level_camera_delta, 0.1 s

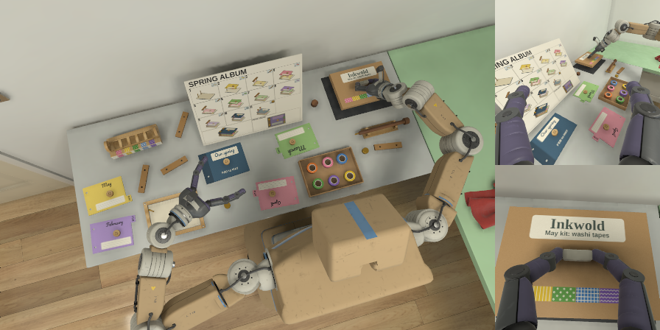R 482 1190 640, -18 77 62, 96 1 28, 34, tips 0 -26 146, 0 25 146. L -66 925 196, 65 24 72, 75 -5 -66, 126, tips 0 75 146, 0 -74 147. Base. Camera 1264, 1 97 24, 100 -1 0

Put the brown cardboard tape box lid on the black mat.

R503504500501501500485t500518494i500475491 L500500500500500500500 B500500500
